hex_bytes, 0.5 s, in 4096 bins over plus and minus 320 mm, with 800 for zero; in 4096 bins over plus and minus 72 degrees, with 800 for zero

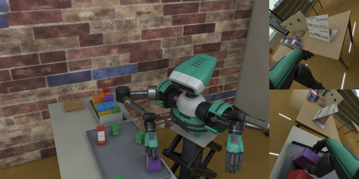R 107 973 1113, 0 100 0, 8 0 -100, 43, tips 15 18 124, 24 76 126, 6 76 125, -10 40 66, -21 39 60. L 439 828 900, 1 100 0, 31 0 95, 96, tips 15 12 123, 21 -106 124, 4 -106 125, -13 -107 122, -28 -104 102. Base. Camera 1914, 0 44 90, 100 0 0

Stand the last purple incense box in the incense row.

800800800800800800BBC80082F8008007B78008007BF800800800800800800800800800800800800800000800800800800800800800800800800800800800800800800800800
